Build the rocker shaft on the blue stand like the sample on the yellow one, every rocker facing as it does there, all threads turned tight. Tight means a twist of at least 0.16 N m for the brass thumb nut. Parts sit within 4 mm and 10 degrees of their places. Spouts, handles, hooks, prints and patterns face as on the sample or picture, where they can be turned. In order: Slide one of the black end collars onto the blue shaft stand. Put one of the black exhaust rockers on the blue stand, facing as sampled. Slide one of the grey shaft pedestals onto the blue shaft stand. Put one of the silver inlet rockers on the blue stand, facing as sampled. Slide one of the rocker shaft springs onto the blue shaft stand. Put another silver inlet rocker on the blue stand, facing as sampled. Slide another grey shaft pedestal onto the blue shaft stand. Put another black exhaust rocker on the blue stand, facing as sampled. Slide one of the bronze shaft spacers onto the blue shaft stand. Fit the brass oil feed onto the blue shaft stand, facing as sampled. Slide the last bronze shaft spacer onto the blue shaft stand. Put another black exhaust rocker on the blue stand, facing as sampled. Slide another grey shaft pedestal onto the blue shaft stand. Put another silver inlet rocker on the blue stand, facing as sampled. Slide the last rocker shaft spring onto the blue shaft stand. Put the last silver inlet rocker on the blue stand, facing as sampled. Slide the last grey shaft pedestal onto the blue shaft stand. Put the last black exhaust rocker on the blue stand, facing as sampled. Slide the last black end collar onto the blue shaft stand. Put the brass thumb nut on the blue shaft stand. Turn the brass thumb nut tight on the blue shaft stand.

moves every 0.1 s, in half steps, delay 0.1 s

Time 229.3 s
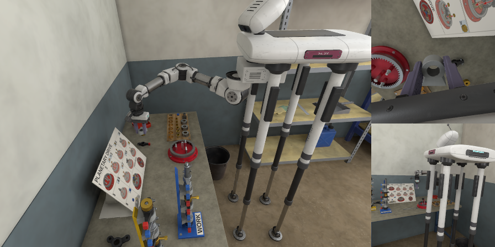C533 R434662477499600502401499512035e494596545

R540466427499462498500
R539468425500462500500
R539468425500460500500
R539466425500460500500
R540466427500462500500
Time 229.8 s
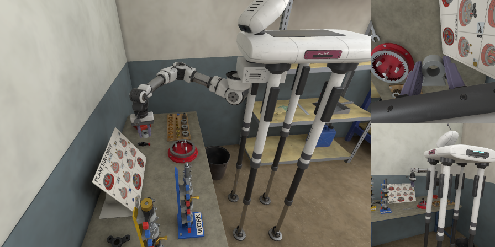C533 R445653457499600502403500477035e490592537

R542468426500462500500
R540468427500462500500
R539466425499462498500
R539466425499462498500
R540468427500462500500
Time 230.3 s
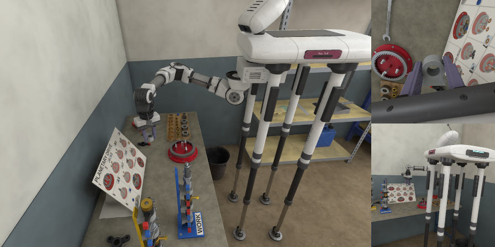C533 R455645438499600501417500445035e486588524

R540468427500462500500
R540468427500462500500
R539466425500462500500
R539466425500462500500
R542468426500462500500
